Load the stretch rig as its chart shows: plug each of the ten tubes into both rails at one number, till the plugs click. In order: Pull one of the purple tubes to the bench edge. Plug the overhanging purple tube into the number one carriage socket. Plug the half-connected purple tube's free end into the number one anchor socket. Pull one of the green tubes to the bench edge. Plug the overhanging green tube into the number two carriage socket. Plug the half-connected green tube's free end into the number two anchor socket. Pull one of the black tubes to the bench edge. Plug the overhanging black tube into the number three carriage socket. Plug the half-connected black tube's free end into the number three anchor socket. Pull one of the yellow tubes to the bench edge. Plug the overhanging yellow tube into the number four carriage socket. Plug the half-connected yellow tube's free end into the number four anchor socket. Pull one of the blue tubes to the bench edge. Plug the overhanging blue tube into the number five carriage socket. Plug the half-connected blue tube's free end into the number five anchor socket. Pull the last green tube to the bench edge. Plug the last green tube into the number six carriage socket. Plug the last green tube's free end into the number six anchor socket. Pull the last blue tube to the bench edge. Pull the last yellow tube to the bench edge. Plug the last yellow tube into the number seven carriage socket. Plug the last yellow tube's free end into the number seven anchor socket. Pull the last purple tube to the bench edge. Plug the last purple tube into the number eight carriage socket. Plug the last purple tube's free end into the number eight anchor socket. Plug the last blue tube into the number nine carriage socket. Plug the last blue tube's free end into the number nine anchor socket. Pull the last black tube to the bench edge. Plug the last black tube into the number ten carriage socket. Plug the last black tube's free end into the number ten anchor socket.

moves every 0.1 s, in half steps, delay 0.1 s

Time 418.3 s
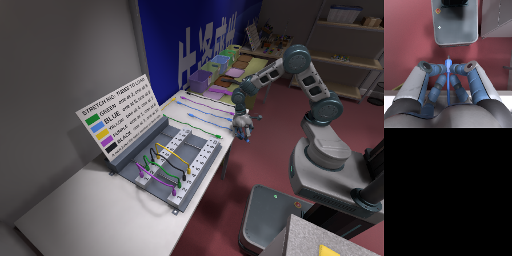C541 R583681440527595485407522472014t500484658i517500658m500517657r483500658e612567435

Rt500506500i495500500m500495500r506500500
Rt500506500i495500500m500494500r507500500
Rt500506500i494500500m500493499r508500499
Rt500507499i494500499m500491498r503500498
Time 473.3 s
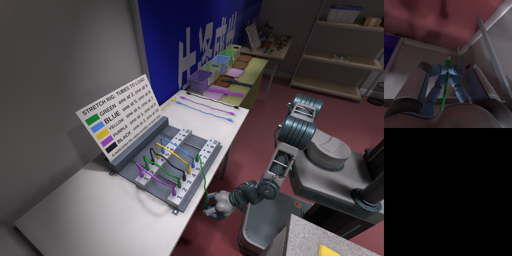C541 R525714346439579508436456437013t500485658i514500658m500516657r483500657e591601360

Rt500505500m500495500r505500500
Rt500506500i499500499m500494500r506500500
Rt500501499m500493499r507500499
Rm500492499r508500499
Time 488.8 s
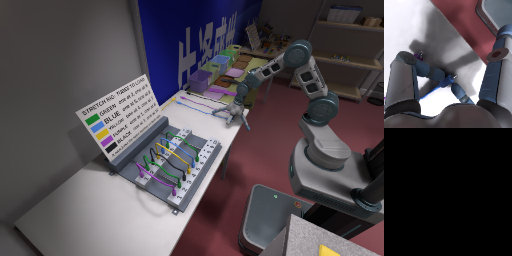C541 R568683475486599507450499413022t500480627i624500638m500521628r376500638e617564444

Rt500501499i499500501m500497498r502500502
Rt500501500i500500499m500499500r499500500
Rt500503499i499500501m500497499r501500501
Rt500503498i495500504m500496497r507500506
Rt500504497i493500506m500495496r507500506
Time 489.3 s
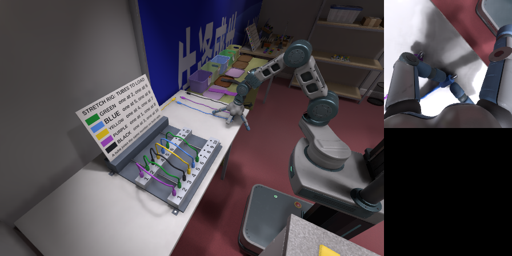C541 R568683475486599507450499413017t500482627i623500639m500518627r376500639e617564444

Rt500499501i502500498m500501502r498500498
hold
Rt500503502i505500496m500498503
Rt500504501
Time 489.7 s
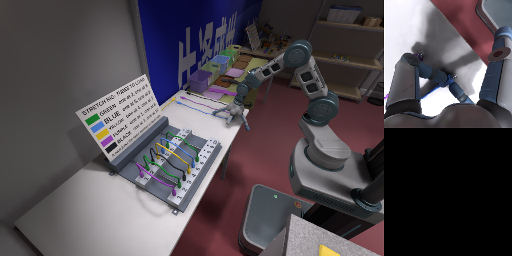C541 R568683475486599507450499413015t500483627i622500640m500516626r378500640e617564444

Rt500505500m500495500
Rt500500499m500499499
Rt500501498i498500502m500497497r503500503
Ri496500504m500497496r505500505
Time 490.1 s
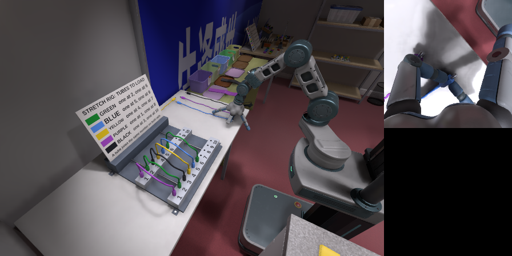C541 R568683475486599507450499413010t500485628i624500638m500515628r376500638e617564444

Rt500503498i495500504m500496497r507500506
Ri495500504
Ri496500503m500497498
Ri494500505r503500502
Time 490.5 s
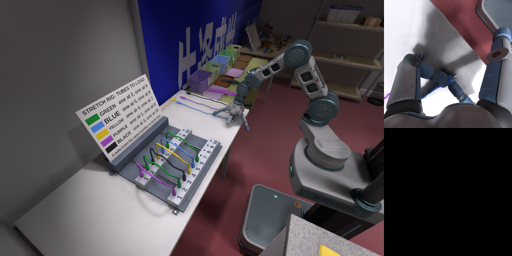C541 R568683475486599507450499413009t500486627i618500643m500514627r383500644e617564444

Ri494500505r504500503
hold
R500490500i501500499r504500502
R502478498i504500497r503500502
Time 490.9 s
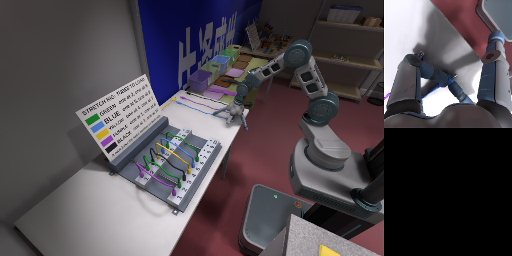C541 R568682475486599507450499413009t500486627i613500647m500514627r387500647e617564444

R508466494
R518462490502500502500
R542474477502500504500
R563492465504500506500
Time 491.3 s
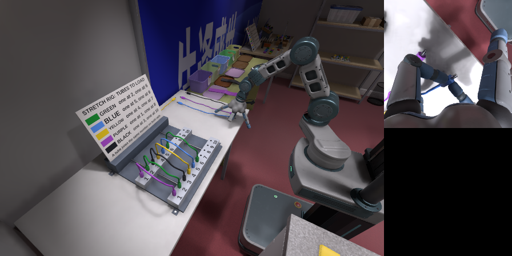C541 R570676473485598509450500414009t500486627i617500645m500514627r388500648e621560442

R577504457504500506500
R581508455504498506500
R577512457502498506500
R571514461502498506500e550490481
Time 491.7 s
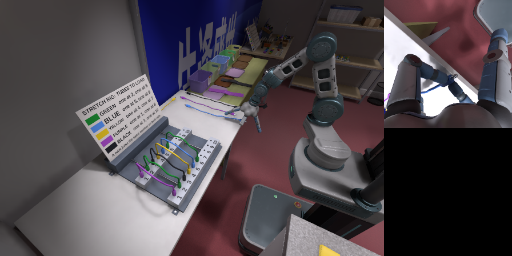C541 R586677464480597511450500413009t500486627i617500645m500514627r388500648e633555436

R561518467e544502485
R550522471500500502500e532508489
R534520479
R520514488
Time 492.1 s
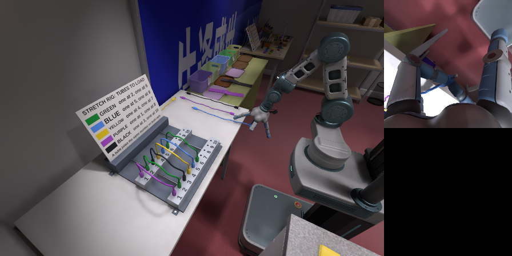C541 R598681457477597512451500413009t500486627i617500645m500514627r388500648e642554432

hold
hold
R500500500
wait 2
Rt500501500m500498499
Rt500501500m500499500
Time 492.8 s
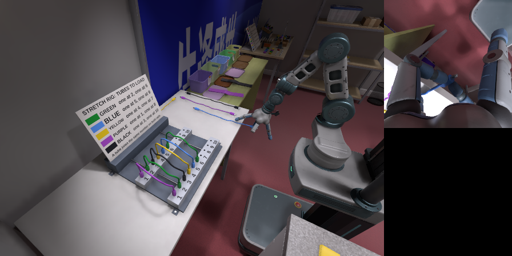C541 R600682457477597512451499413009t500486627i617500645m500514627r388500648e642555432

Rt500498500m500502500
Rt500496499m500504499
Rt500490499i502500499m500510499r497500498
Rt500490500i504500496m500510500r493500495
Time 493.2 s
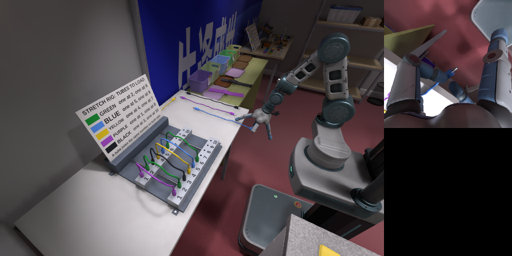C541 R600682457477597512451499413012t500484627i617500645m500516627r388500648e642555432

Ri505500495r491500493
Ri505500495r492500493
Rr494500495
Ri502500498
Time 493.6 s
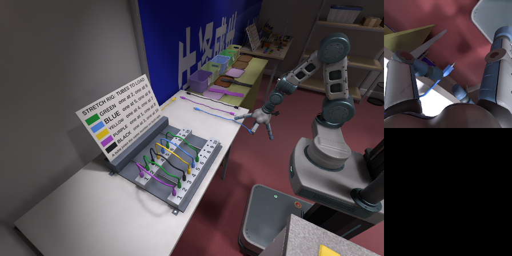C541 R600682457477597512451499413031t500475627i621500640m500525627r380500642e642555432

R500496500r498500498
R500488500i501500499r499500499
R496478502498500494500e516498490
R490464506492500486500
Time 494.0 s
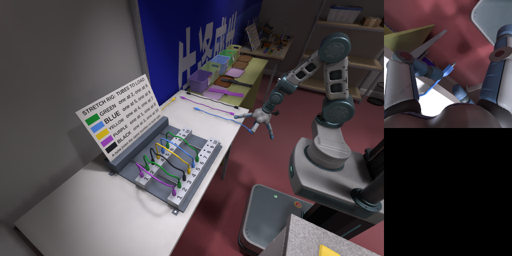C541 R600681457478597512451499413032t500474627i624500638m500525627r377500639e643554432

R488458508490500480500
R488464508490500482500
R490476504494500488500
R496488502496500494500
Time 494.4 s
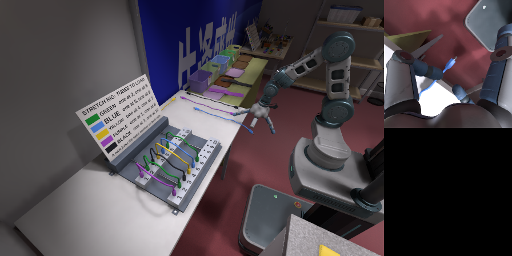C541 R598673458489599505451499413032t500474627i624500638m500526627r376500638e644553431

hold
hold
hold
R500482500
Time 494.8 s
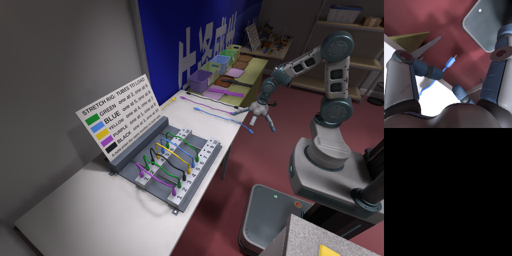C541 R597672458491599504451499413032t500474627i624500638m500526627r376500638e644553431

R498464500
R488442500502500502500
R470432501502500502500
R436438503504500506500
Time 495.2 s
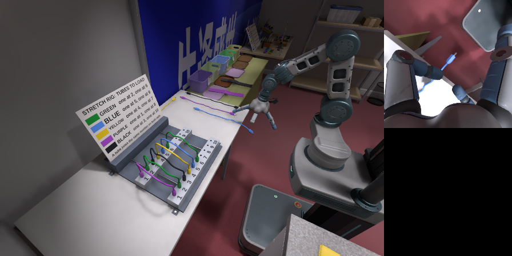C541 R596663458490599505451500413032t500474627i624500638m500526627r376500638e649550427

R406454506506500510500
R390464504506500514500
R392468504506500514500
R418476503506500512500
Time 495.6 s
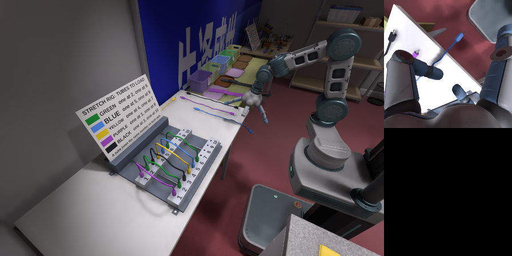C541 R576653459483598509451499413032t500474627i624500638m500526627r376500638e641550428

R446486501504500508500
R474492500
R490496500502500502500
hold
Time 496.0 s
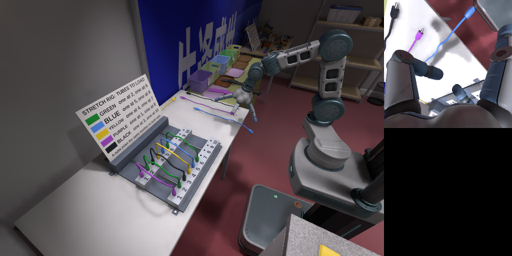C541 R566651459479597511451499413032t500474627i624500638m500526627r376500638e638551428

hold
hold
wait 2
R502500502
hold
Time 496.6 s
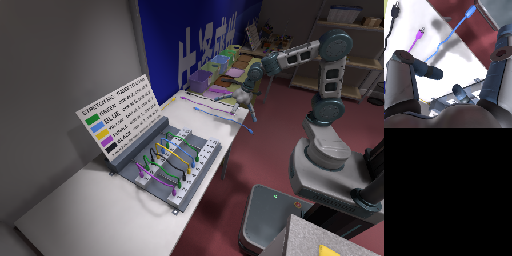C541 R566651459478597512451500413032t500474627i624500638m500526627r376500638e638551428

hold
hold
B501500500
B508500499
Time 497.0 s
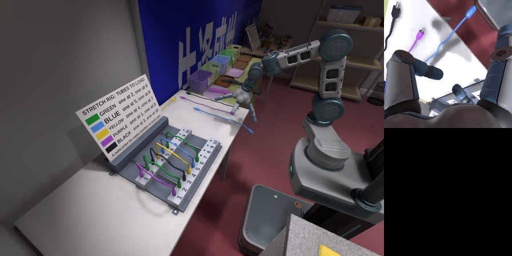C541 R566651460478597512451500413032t500474627i624500638m500526627r376500638e638551428

B520500496
B534500492
B546499489
B554499487
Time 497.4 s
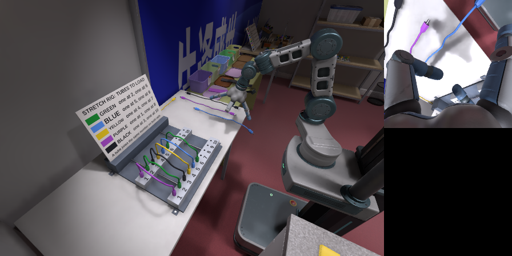C541 R558650465478597512450500413032t500474627i624500638m500526627r376500638e631551431

B558499488
B559499490
B556499490
B550499492
